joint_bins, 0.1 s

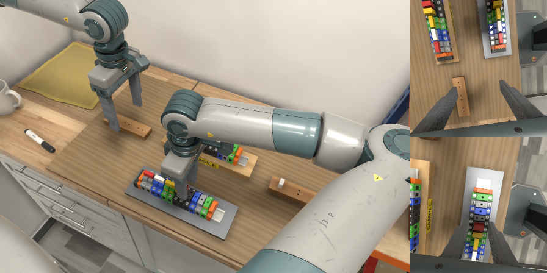R joints 93 25 -95 129 -91 86 10, 429 -58 107, 0 0 -100, -100 -7 0, 40. L joints 109 40 -101 123 -77 84 -5, 493 165 191, -1 1 -100, -100 -7 1, 90. Torso joints 732. Base. Camera 120 -258 748, 57 29 -77, 49 -87 4

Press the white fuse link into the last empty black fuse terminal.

130 136 130 125 131 130 117 79 128 128 128 128 128 128 128 179 128 128 128 128
